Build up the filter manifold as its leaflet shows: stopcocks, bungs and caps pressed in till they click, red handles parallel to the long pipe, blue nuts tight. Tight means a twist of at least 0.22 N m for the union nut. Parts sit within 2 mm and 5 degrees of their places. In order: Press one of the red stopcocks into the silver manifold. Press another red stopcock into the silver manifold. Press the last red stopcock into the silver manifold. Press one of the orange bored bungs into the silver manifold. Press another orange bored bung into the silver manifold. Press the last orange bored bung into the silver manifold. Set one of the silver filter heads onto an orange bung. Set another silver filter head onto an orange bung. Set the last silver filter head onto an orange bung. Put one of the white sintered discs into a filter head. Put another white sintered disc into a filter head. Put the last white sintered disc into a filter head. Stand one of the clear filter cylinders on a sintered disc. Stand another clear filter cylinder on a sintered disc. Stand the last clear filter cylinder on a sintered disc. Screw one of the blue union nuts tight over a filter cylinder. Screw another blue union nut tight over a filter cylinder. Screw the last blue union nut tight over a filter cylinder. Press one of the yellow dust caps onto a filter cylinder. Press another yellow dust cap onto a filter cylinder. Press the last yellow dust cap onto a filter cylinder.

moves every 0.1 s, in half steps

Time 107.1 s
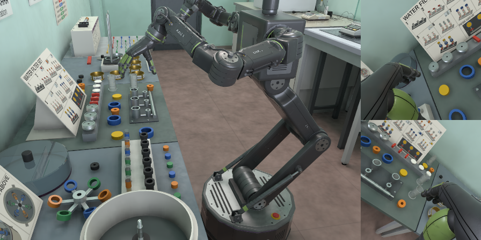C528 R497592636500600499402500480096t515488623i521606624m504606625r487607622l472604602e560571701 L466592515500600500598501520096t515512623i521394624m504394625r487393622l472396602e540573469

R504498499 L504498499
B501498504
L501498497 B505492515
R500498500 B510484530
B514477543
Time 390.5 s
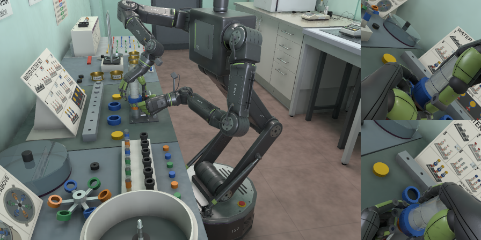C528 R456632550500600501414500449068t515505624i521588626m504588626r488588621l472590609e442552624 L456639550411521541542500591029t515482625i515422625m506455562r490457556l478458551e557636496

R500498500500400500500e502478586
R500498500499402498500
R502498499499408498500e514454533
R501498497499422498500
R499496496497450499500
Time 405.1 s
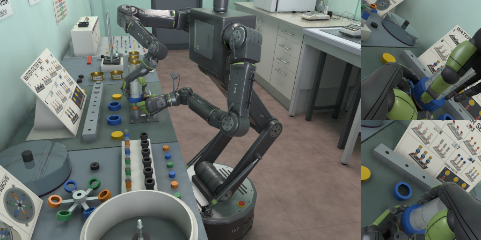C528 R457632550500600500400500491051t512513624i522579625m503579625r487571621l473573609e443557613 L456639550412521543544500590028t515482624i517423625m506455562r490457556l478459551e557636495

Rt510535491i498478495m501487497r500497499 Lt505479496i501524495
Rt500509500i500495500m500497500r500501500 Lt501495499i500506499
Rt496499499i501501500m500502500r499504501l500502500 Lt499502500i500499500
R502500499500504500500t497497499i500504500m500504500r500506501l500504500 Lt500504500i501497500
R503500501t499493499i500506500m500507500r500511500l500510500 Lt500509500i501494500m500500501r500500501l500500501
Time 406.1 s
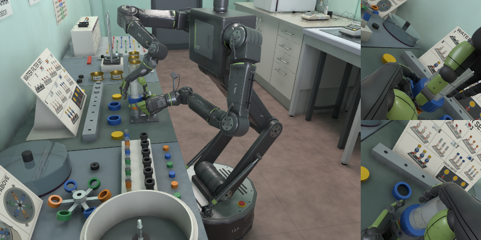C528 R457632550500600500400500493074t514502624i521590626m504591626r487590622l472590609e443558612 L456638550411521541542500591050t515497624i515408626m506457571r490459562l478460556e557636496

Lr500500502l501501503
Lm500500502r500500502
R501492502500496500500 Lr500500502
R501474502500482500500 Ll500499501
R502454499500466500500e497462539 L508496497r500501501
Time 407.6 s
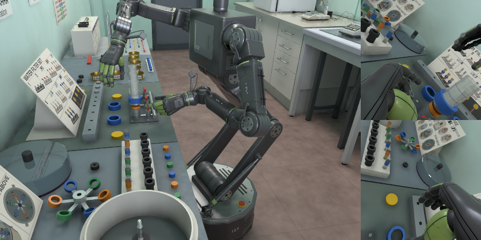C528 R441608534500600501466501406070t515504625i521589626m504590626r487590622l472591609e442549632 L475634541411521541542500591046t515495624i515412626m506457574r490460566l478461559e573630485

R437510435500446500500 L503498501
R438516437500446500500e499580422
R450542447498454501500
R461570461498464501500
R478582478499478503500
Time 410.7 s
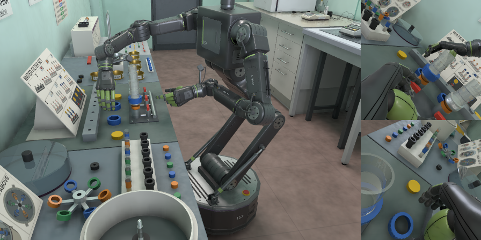C528 R433636538500600500519500402070t515504625i521589626m504590626r487590622l472591609e455578630 L485634563411521541542500591046t515495624i515412626m506457574r490460566l478461559e583630507

R501512502 L486498507
R501524504 L467496514
R499530503 L451496517
R499524503 L444496517
R501514502 L452496514
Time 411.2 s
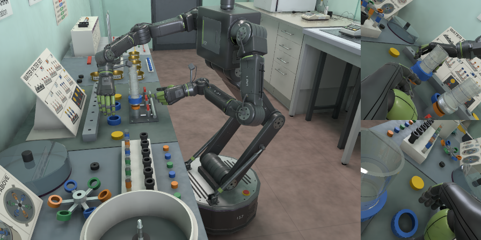C528 R433642538500600500519500402070t515504625i521589626m504590626r487590622l472591609e455581629 L474634567411521541542500591046t515495624i515412626m506457574r490460566l478461559e575634512

L466496512500498500500e465506514
R504496501501500502500 L484498508
hold
hold
R501498502
R501502502
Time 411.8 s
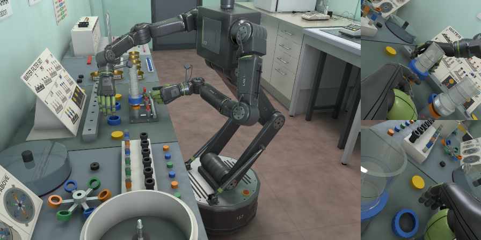C528 R433642538500600500519500402070t515504625i521589626m504590626r487590622l472591609e455581629 L470633568411521540541500591046t515495624i515412626m506457574r490460566l478461559e570634514

R501522504
R502542506
R501546504
R501540502
R503524501
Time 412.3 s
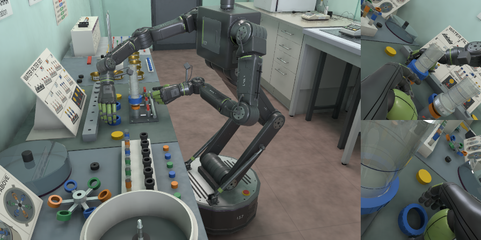C528 R433652538500600500519500402070t515504625i521589626m504590626r487590622l472591609e457587628 L470634568411521540541500591046t515495624i515412626m506457574r490460566l478461559e570634514

hold
hold
hold
R501498502t500502500i500497500m500495500r501495500l500495501
Rl500495501
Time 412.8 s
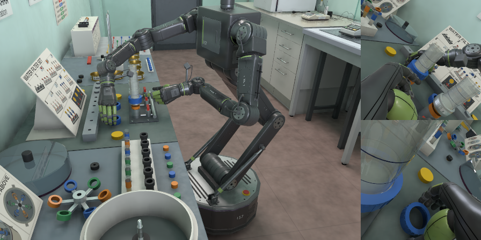C528 R433653538500600500519500402069t515504625i521589626m504589626r487589622l473590609e458588628 L470634568411521540541500591046t515495624i515412626m506457574r490460566l478461559e570634514

Ri500496500m500495500r500495500l500496500
Rt500502500i500497500m500495500r500495500l499501499
Ri500496500m500495500r500495500l499503498
Rt500503500i500496500m500495500r500495500l499503498
Ri500496500m500495500r500495500l499508498
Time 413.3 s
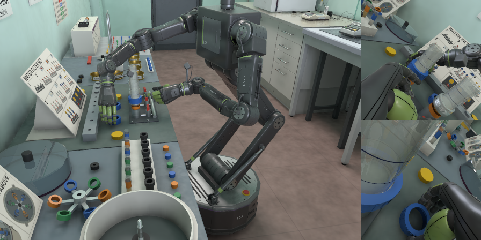C528 R433653538500600500519500402058t515508625i521582626m504580626r488580622l473583611e458588628 L470634568411521540541500591046t515495624i515412626m506457574r490460566l478461559e570634514

Rt500503500i500496500m500494500r500495500
Rt500503500i500495500m500494500r500495500
Rt500498500i500495500m500499500r500495500
Rt500502499i500498499m500498499r500496500
Rt501512499i500496499m500497499
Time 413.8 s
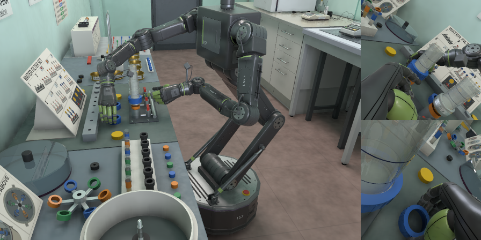C528 R433653538500600500519500402055t515507624i521578625m504576625r488573622l472590609e458588628 L470634568411521540541500591046t515495624i515412626m506457574r490460566l478461559e570634514

Rt502522498i500493499m500494499l500499500
Rt501523498i500490499m500494499
R501492502t501523497i500487498m501491498r500497500
R501470502i500486498m501489497l500498500
R501444502e488466508
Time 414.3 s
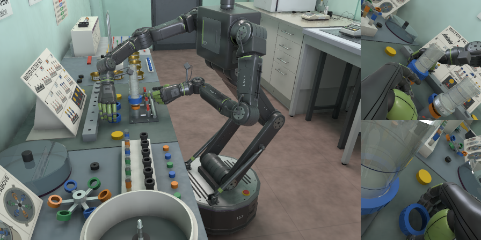C528 R433649538500600500519500402052t515511624i522579625m504576626r488570622l472588609e457587628 L470634568411521540541500591046t515495624i515412626m506457574r490460566l478461559e570634514

R501416502i499486498e485452512
R503398501l500498500e485444512
R503390501e488442508
R504390505499496498500e492444507
R511398520499478498500m500490498l500498500
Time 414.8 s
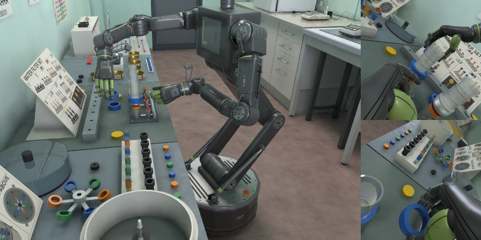C528 R434622539500600500522500402052t515510624i521578625m504576626r488569622l472585609e453572632 L470634568411521540541500591046t515495624i515412626m506457574r490460566l478461559e570634514

R519412536502458499500
R523436549502442499500
R528460556500432500500
R528474558499428498500l500499500
R528480558501426497500e501492489
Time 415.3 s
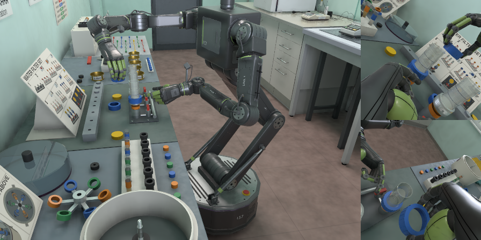C528 R440608553500600499573500431052t515510624i521578625m504576626r488569622l472583609e453567634 L470634568411521540541500591046t515495624i515412626m506457574r490460566l478461559e570635514

R529482560502426499500e502490489
R528482558502428499500e503492490
R530482557502428499500l500499500e503492490
R530480557502428499500e502490493
R528482558502428499500e502482499
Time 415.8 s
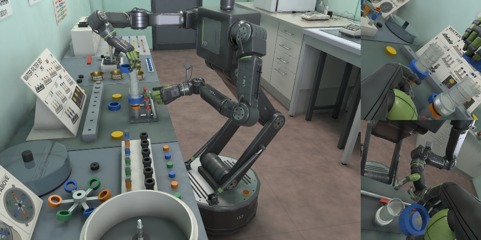C528 R446604567499600500599500486052t515510624i521578625m504576626r488569622l472582609e453564633 L470634568411521540541500591046t515495624i515412626m506457574r490460566l478461559e570635514

R527482554502432499500e500464506 Le499494498
R521496542502450499500m501490497l500499500e500466506
R512508528501468497500e501482508 L500498500
R507512514501484497500e500496500
hold
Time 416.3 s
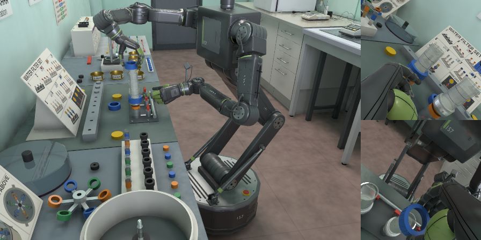C528 R450603577500600500596500527052t515510624i521578625m504575626r488569622l472581609e453558636 L470633568411521541541500591046t515495624i515412626m506457574r490460566l478461559e570634514

Rl500498500
hold
R503500501498500501500 L499498503
R504512507489500498500 L486504509500502500500
R508526512479500494500t500523497l500498500 L470508519
R505530513472500493500 L460510524
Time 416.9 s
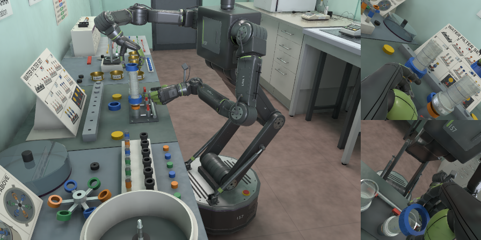C528 R452606577502600492596500527052t515510624i521578625m504575626r488569622l472579609e451561641 L467635569411521541542500591046t515495624i515412626m506457574r490460566l478461559e567635516

R500528513470500491500 L454510526e469514534
R499526509474500492500 L453510524500502500500e476516542
R502522506481500494500t501523497l500498500 L455508524
R504512499490500497500 L462508519
R504504494 L468506513
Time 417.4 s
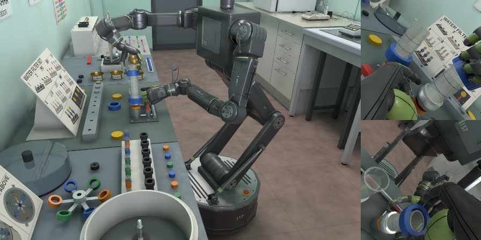C528 R451613579508596472596500527052t514510624i521578625m504575626r488569622l472576609e450568651 L454638576412521542543500590046t515495624i515412626m506457574r490460566l478461559e559638525

R505500490 L486502507
R504498488505500502500t502523497l500498500
R505498490516500505500 L502498499
R506498494526500508500
R504500494526500508500e506478456
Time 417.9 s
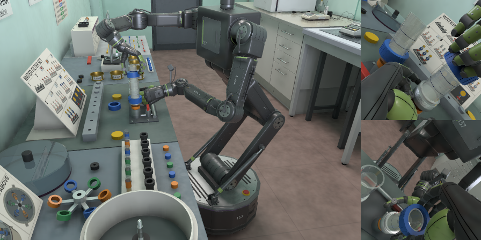C528 R452613576505598483596500527052t515510624i521578625m504575626r488569622l472574609e451566644 L451638577412521542543500590046t515495624i515412626m506457574r490460566l478461559e557639527

R503502497523500507500l500498500
R502504499519500506500
R503506501512500504500
R501506504507500502500
R501506504l501498500 L503498501
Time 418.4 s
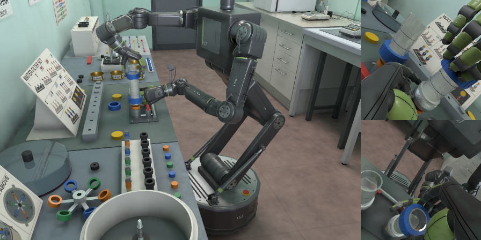C528 R452615577501600498596500527052t515510624i521578625m504575626r488569622l472572609e452564637 L451638577412521542543500590046t515495624i515412626m506457574r490460566l478461559e557639527

hold
hold
hold
R502520499t501522497i500488498 Lt500495500i500503500
R502542499
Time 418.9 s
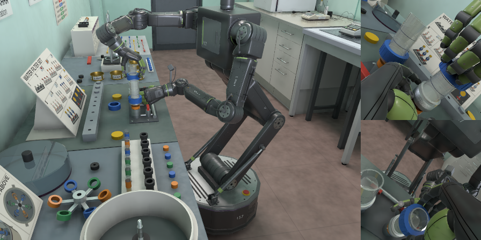C528 R452618577501600498596500527052t515510624i521578625m504575626r488569622l473570609e452565637 L452638577412521542543500590045t515494624i515412626m506457574r490460566l478461559e557639527

R503552501t501520498i499489499 Lt500495500i500503500
R502552499500496500500m500491498 Lt500496500i500503500
R503538501500480500500 Lt500496500i500503500
R503524501501462502500t501519498e509504470 Lt500496500i500504500
R503514501501448502500e511494464 Lt500497500i500504500
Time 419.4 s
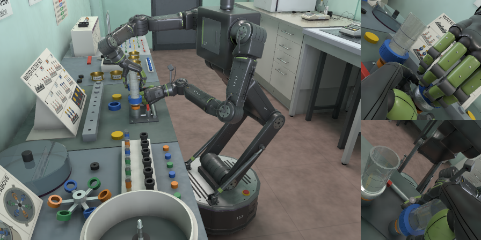C528 R452630577501600498591499541052t515510624i521578626m504575626r488569622l473570609e453571633 L452638577412521542543500590035t515487624i515417626m506457574r490460566l478461559e557639527

R503508501500438500500e512494460 Lt500497500i500504500
R503504501500436500500 Lt500497500i500505500
R501502502500440500500 Lt500496500i500500499
R501502502500452500500 Lt500496500i500499500
R502500499501466502500e506488485 Lt500496500
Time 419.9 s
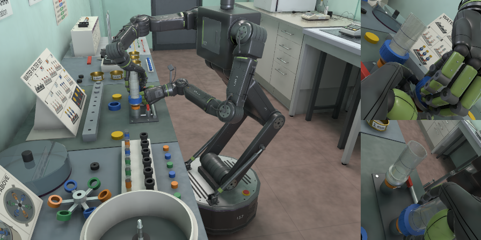C528 R452632577503600499556500583052t515510624i521578626m503575626r488569622l473570609e455570625 L452638577412521542543500590030t515483624i515419625m506457574r490460566l478461559e557639527

R502500499501482502500 Lt500498500i500505500
Lt500492499i501513499m500500498r500500498l501500498
Lt501486497i502519497m500500497r500500497
Lt501484497i502519497m500500497l501500497
R503500501500508500500t500522497i500487498m501490497 Lt501483497i502519497m500500497r500500497
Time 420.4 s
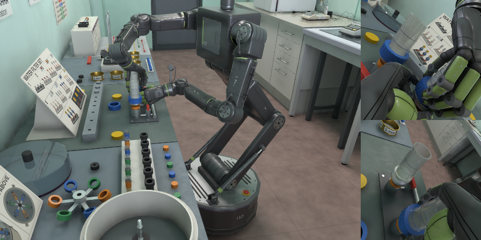C528 R452632577502600500549499587052t516510624i520578626m503575626r488569622l473570609e456569624 L452638577412521542543500590028t515482624i515421625m506456571r490460563l479461557e557639527

R502500499501544502500t501533494i500482496m501487496e497506510 Lm500500497r500500497l501500498
R502502499501584504500t501534493i500481496 Lm500500497l500500498
R502502499501604504500t502536493i499480496m501485496r500498500l500499500e485514549 Lm500500497r500500497l500500498
R500502500498608501500
R500502500498606501500e482506576 Lm500500497r500499497l500499498
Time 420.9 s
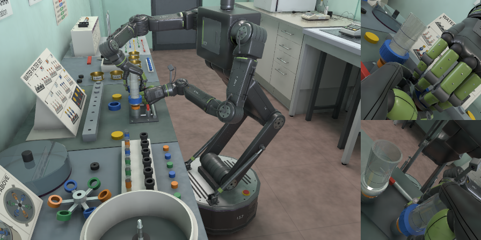C528 R452632577500600500595500532051t514510624i521578626m504575626r488568622l473570609e453572634 L452638577412521542543500590028t515481624i515421625m506456567r490460559l479461554e557639527

R500502500500606500500 Le498496501
R497502499498608501500t504536492l500499500e488504595 Lm500500497r500499498l500499498
R498502501498606501500
R498502501498606501500e501486601
R499502503498606501500 Lm500499499r500499499l500499499
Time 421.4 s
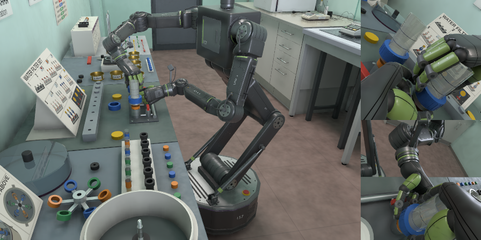C528 R451632576499600500578501437051t514511625i521578626m504575626r488567622l473569609e450570659 L452638577412521542543500590027t515481624i515421625m506456564r490459557l478459552e557639527

R499502503497596499500
R499502503498586501500e509458552
R501502502500576500500e508438529 Lr499498499
R501502502500564500500t504535492i499479496m500485495
R501502502500558500500
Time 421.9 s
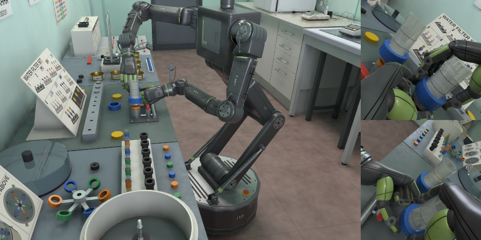C528 R451632576500600500512500401051t514511625i521578626m504576626r488567622l473569609e453558671 L452638577412521542543500590028t515481624i515421625m506455563r490457556l478458551e557638527

R503502501500554500500e503476503
R503502501500556500500e500506506
R503502501500560500500
R503502501500562500500
R503502501500566500500
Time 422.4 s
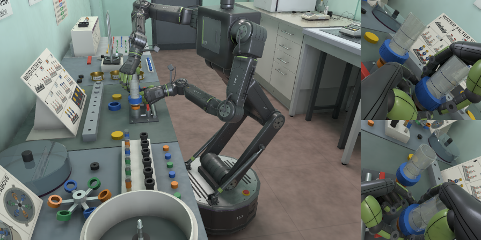C528 R451632577500600500459500409051t515510624i521578626m504575625r488567622l473569609e453558671 L452638577412521542543500590028t515481624i515421625m506455563r490457556l478458551e557638527

R503502501500580500500e491524463
R503500501501594502500
R503500501501602502500e488516422
R504500501500604500500
R504500501500606500500e498520403
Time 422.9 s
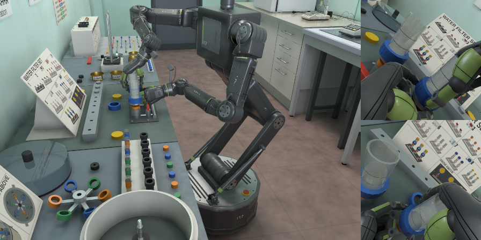C528 R450632577501600500404501473051t515510624i521578626m504575625r488567622l473569609e450564655 L452638577412521542543500590028t515481624i515421625m506455563r490457556l478458551e557639527

R504500501501608502500e504520401
R506500500501608502500e513492402
R506502500502606499500e519458407
R506500500502606499500e523466414
R506500500500600500500e522482433
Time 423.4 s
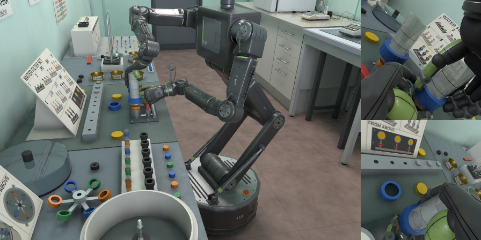C528 R451632578500600500426500568051t514511624i521578626m503575625r488567622l473569609e454560631 L452638577412521542543500590028t515481624i515421625m506455563r490457556l478458551e557638527

R504500499500564500500
R504500499500524500500
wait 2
Rt504529495i500483497m501488497
Rt501511499i500494499m500495499
Rt500499500i500501500m500501500r500501500l500501500
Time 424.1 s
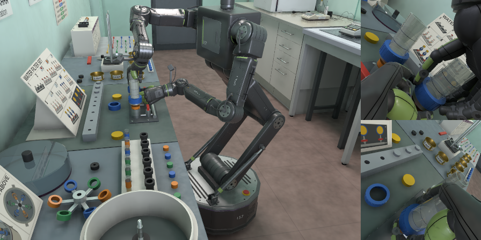C528 R451632578500600500449500586051t514511624i521578626m504576626r488567622l473569609e455559626 L452638577412521542543500590028t515481624i515421625m506455563r490457556l478458551e557638527

Rt500497500i500503500m500503500r500503500l500503500
Rt500495500i500504500m500504500r500506500l500506500
Rt501492500i500510500m500512500r500518500l500520500
Rt501495499i500510499m501512499r500518500l500516500
Rt501499500i500504500m501507500
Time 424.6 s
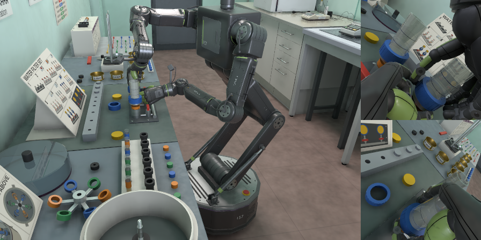C528 R452633577500600500449500586067t515504624i521587626m503585626r488580622l472583610e455560626 L452638577412521542543500590028t515481624i515421625m506455563r490457556l478458551e557638527

Rt500502500i500499500m500501500l500504499
Rm500498500l500502500
R501498502500496500500t500502500l500502500
R499498503500460500500e498482511
R498498501500418500500
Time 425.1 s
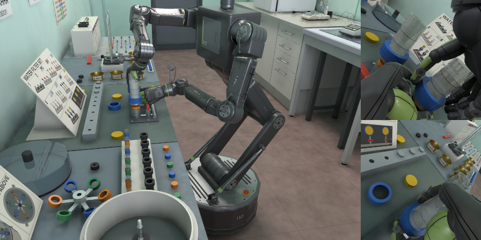C528 R451633577500600500444500583068t515505624i521588626m504588625r488588622l473590609e455558627 L452638577412521542543500590028t515481624i515421625m506455563r490457556l478458551e557638527

R500496500500400500500
R500496500500396500500e490468558
R500498500500396500500
R500498500500398500500e492476577
R500498500500396500500
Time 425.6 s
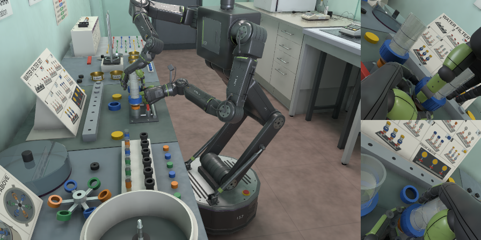C528 R451633577501600501400501501068t515505624i521588626m504588625r488588622l473589609e453550644 L452638577412521542543500590028t515481624i515421625m506455563r490457556l478458551e557639527

R499496498500394500500e498486594
R499498498498396501500
R502498499498398501500e510482571
R502498499500412500500
R501496497499430498500
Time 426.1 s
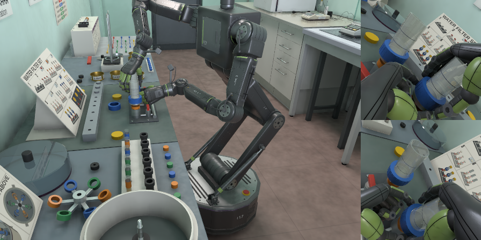C528 R451633577500600501450501413068t515505624i521588626m504588625r488588622l473589609e454545663 L452638577412521542543500590028t515481624i515421625m506455563r490457556l478458551e557638527

R501498497499440498500e516446480
R502498499500448500500e522432452
R499496496498462501500e517452458
R496496495499472503500
R499498498501476502500e485542530
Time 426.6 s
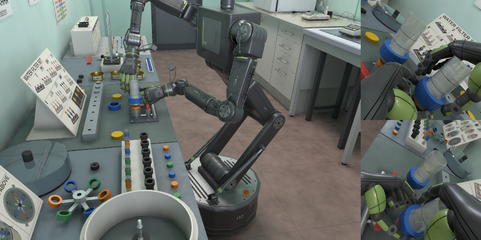C528 R451632576499600500491500400068t515505624i521588626m504588625r488588622l473589609e457534658 L452638577412521542543500590028t515481624i515421625m506455563r490457556l478458551e557639527

R505498502500474500500
R503498503500474500500t500501501
R503500501500474500500
R504500499502474499500
R504500501502470499500
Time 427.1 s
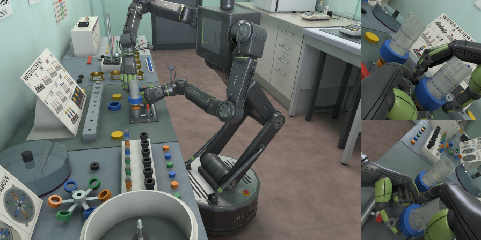C528 R451632576500600500515500401067t515506625i521588626m504588625r488588622l473589609e453550667 L452638577412521542543500590028t515481624i515421625m506455563r490457556l478458551e557639527

R504500501500448500500t500500499e490558501
R504498501500428500500
R502498499500416500500t500499499e489548455
R504500499500402500500
R506498498501394502500
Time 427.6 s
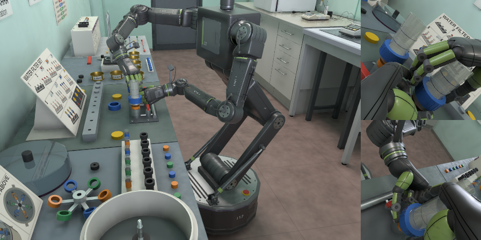C528 R451632577500600499575499434067t515506624i521588626m504588625r488588622l473589609e450564659 L452638577412521542543500590028t515481624i515421625m506455563r490457556l478458551e557639527

R504498501503396501500e498518403
R505498502503394501500
R504498501503392501500e514500398
R504500501503394503500e519490402
R503496501501394504500
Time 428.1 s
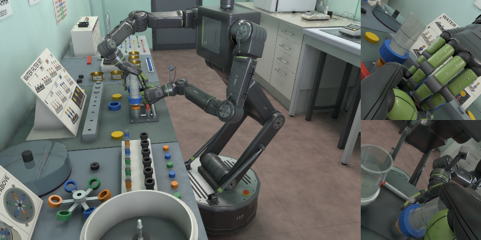C528 R452632577501600499596499528067t515505624i521588626m504588625r488588622l473589609e453566634 L452638577412521542543500590028t515481624i515421625m506455563r490457556l478458551e557638527

R501496502501394504500e522484429
R499498504501394504500
R499496503503418503500
R498496501503460503500
hold
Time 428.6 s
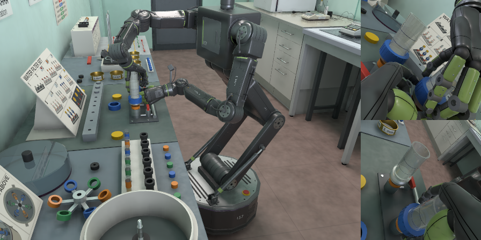C528 R452632577501600500550499587067t515505624i521588626m504588625r488588622l473589609e456564623 L452638577412521542543500590028t515482624i515421625m506455563r490457556l478458551e557639527

hold
hold
R503498501t500507501i500496500m500495500r500495500l500497500
Rl500497500
Rt500506500i500496500m500495500r500495500l500498500
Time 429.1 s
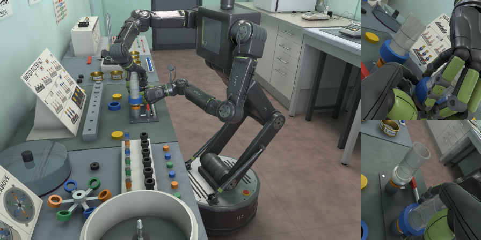C528 R452632577500600500549500587059t515510625i521584626m504583625r488584622l474583611e457563622 L452638577412521542543500590028t515482624i515422625m506455563r490457556l478458551e557639527

Rt500499500i500496500m500495500r500495500l499502499
Ri500496500m500495500r500495500l499503498
Ri500495500m500495500r500495500l499506498
Ri500500499m500495500r500495500l499508498
Rt500501500i500499500m499500500r500496500
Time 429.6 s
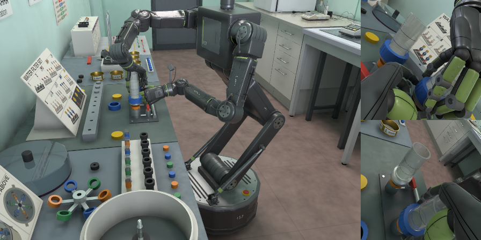C528 R452632577500600500549500587056t515508625i521581625m504578626r488577622l473587610e457563623 L452638577412521542543500590028t515482624i515422625m506455563r490457556l478458551e557639527

Rt501514499i500494499m500498499
Rt502527496i499487498m500495498l500501500
Rt502534493i499483497m501491498
Ri499483497
Rt503533493i499479497m501488498r500496500l500499500 Lt503483497
hold
